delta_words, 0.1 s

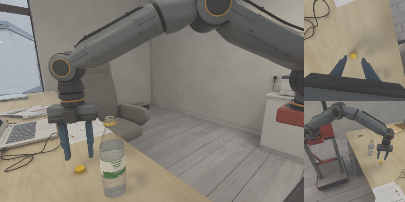R -237 275 446, -1 100 0, 98 1 18, 58. Camera 337, 0 22 97, 100 1 0

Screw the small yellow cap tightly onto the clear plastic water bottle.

R left 1 down 2
